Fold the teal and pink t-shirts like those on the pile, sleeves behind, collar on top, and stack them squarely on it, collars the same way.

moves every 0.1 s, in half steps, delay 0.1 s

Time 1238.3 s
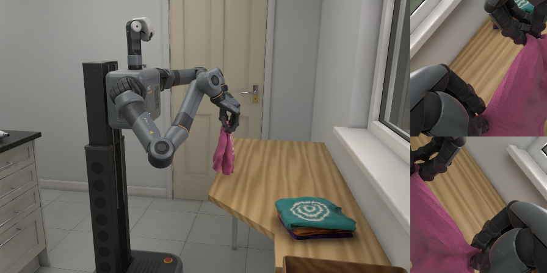C515 R524584611491600498596509526000t516546621i525559626m506552623r487549621e461591552 L529582651492600504414491550000t518456621i525441626m506441625r487450621e492539750

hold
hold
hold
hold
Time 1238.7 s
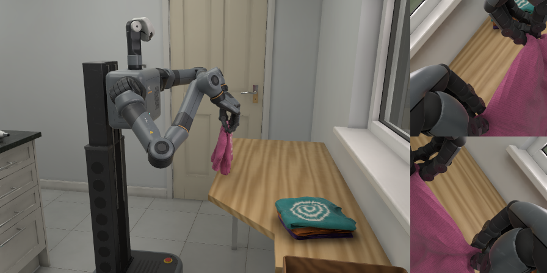C515 R524584611491600498596509526000t516546621i525559626m506552623r487549621e461591552 L529582651492600504414491550000t518456621i525441626m506441625r487450621e492539750

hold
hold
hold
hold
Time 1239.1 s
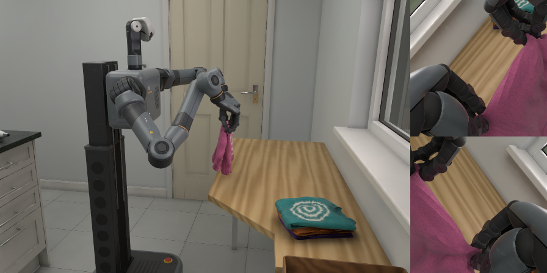C515 R524584611491600498596509526000t516546621i525559626m506552623r487549621e461591552 L529582651492600504414491550000t518456621i525441626m506441625r487450621e492539750

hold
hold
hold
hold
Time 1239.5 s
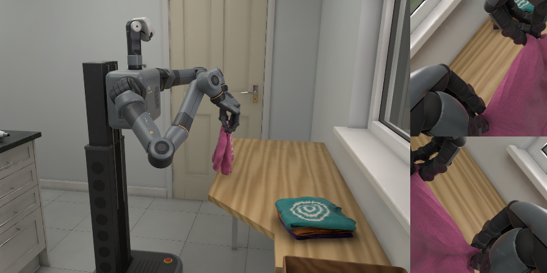C515 R524584611491600498596509526000t516546621i525559626m506552623r487549621e461591552 L529582651492600504414491550000t518456621i525441626m506441625r487450621e492539750

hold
R500508500 L500508500
R500518500 L500518500
R500524500 L500526498500500502500
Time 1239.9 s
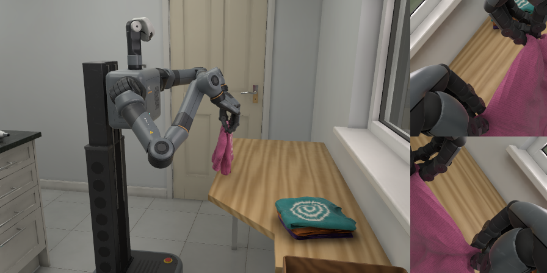C515 R524584611491600498596509526000t516546621i525559626m506552623r487549621e460591552 L529582651492600504414491550000t518456621i525441626m506441625r487450621e492540750

R500526500500500502500 L500526498
R500530498 L502528500
R502530500 L504530499502502502500
R502530500498500502500 L504530499
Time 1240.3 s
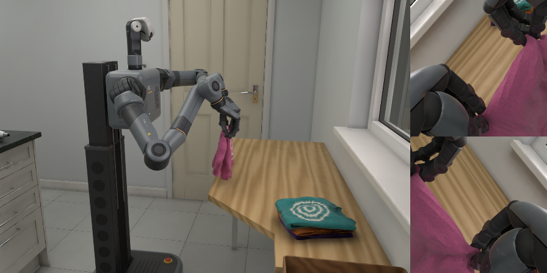C515 R524590611491600498596510526000t516546621i525559626m506552623r487549621e457593551 L529588650492600504414491550000t518456621i525441626m506441625r487450621e492543750

R504530499 L508530499
R512530498 L514530498500500502500
R520528499500500502500 L520530499
R530528497499500504500 L530530497502500502500
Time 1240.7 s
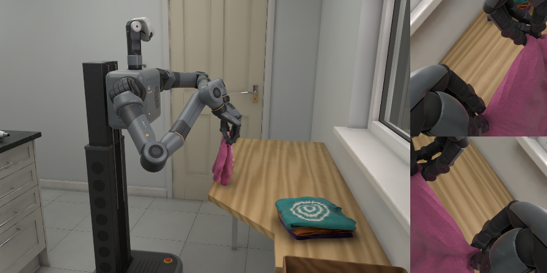C515 R526597611489599497596511526000t516546621i525559626m506552623r487549621e454595551 L531595650490599506415489551000t518456621i525441626m506441625r487450621e493546749

R540528497 L540528497502500502500
R546528496500500502500 L544528496500500502500
R546528496500500502500 L546530496500500502500
R544530496498500502500 L544530494500500502500
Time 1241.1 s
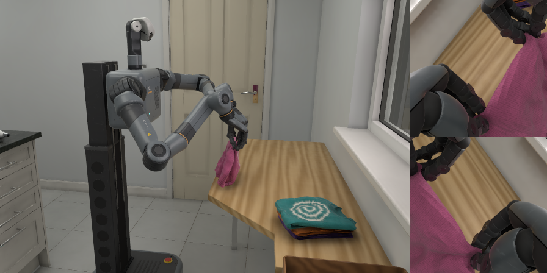C515 R534603610487599497596514526000t516546621i525559626m506552623r487549621e457594552 L539601650488599507415487551000t518456621i525441626m506441625r487450621e495550746

R542530495498500502500 L540530495502500502500
R540532495500500502500 L540532495502500502500e514508477
R540532495500500502500 L540532495500500502500
R540532495498500502500 L542532495500500502500
